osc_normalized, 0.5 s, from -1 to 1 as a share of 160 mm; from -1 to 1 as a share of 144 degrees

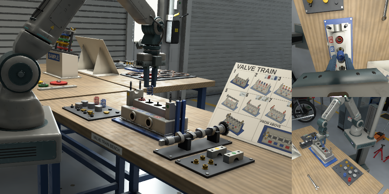R 546 182 996, 0 0 -100, 95 32 0, 25. Base. Camera 50 -1123 1244, 34 92 -21, 94 -34 4

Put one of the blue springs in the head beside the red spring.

[0.000, -0.010, -0.048, 0.000, 0.000, 0.000, 1.00, 0.000, 0.000, 0.000]
